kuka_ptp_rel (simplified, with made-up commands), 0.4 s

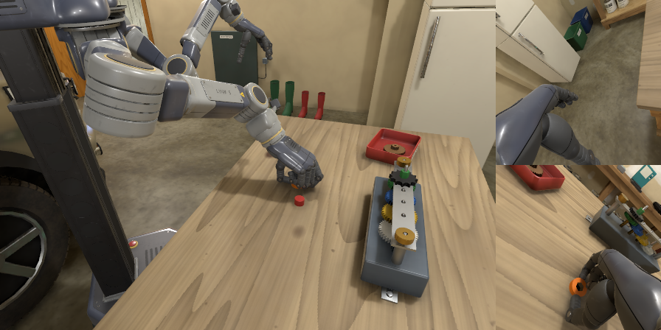R joints 76 87 -113 108 39 -64 92, 454 -399 -3, 1 0 -100, 75 -67 0, 15, tips 17 25 107, 17 68 108, 6 43 74, -10 40 66, -21 39 60. L joints -47 69 51 99 -49 -98 -28, 542 133 186, 0 0 -100, -100 0 0, 96, tips 15 12 123, 21 -106 124, 4 -106 125, -13 -107 122, -28 -104 102. Torso joints 535. Base. Camera 174 -912 429, 25 81 -53, 95 -32 -5

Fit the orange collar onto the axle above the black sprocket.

R: GRIP(0.0)
R: SET_thumb({thumb_x -0.2, thumb_y 2.4, thumb_z -1.7})
R: SET_index({index_x 1.0, index_y -1.8, index_z -2.3})
R: SET_middle({middle_x 0.0, middle_y -0.1, middle_z -3.6})
R: SET_ring({ring_x 0.0, ring_y 0.0, ring_z -3.0})
R: SET_little({little_x 0.8, little_y 0.0, little_z -3.2})
